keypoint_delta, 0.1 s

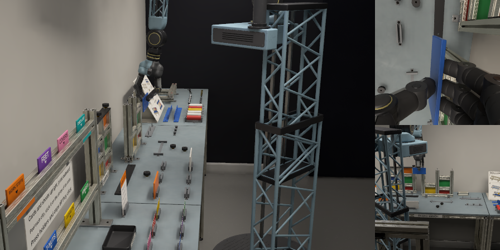R -194 502 2172, -20 98 1, -98 -20 5, 1, tips 0 -13 176, 30 12 178, 0 11 178, -30 10 178. Base. Camera 1621, 0 28 96, 100 -1 0

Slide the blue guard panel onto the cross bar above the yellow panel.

R476473544497500500506502500t500511495i500495498m500495498r500494498 B500500500
